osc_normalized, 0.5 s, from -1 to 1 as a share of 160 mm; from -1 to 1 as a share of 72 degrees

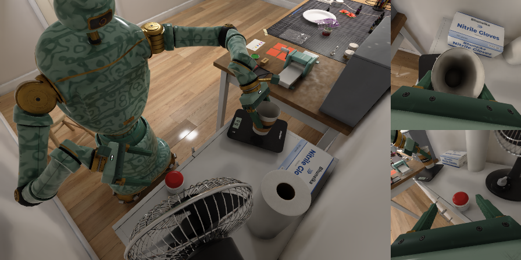R 520 -133 129, 58 67 -47, 75 -66 0, 91. L 670 285 121, 60 4 -80, 7 -100 0, 74. Camera 851 -253 709, -44 44 -79, 73 69 -2

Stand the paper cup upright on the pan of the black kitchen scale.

[0.000, 0.000, 0.000, 0.000, 0.000, 0.000, -0.65, -0.002, 0.145, -0.093, 0.004, 0.002, 0.036, -0.32]
